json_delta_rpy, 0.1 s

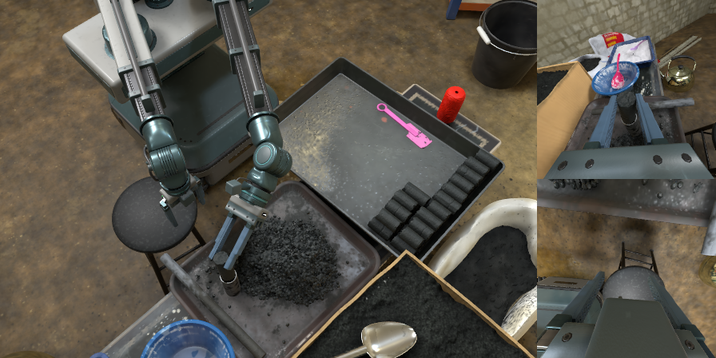R 523 -364 481, 0 0 -100, 0 -100 0, 80. L 734 -406 614, 23 -87 -44, -97 -17 -18, 33. Camera 1102 -563 1590, -39 32 -86, 68 73 -4

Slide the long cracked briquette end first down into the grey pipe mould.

{"left": {"position": {"x": 2.6, "y": 0.7, "z": 0.0}, "rotation": {"roll": -0.4, "pitch": 1.8, "yaw": 1.1}, "grip": 0.37}}
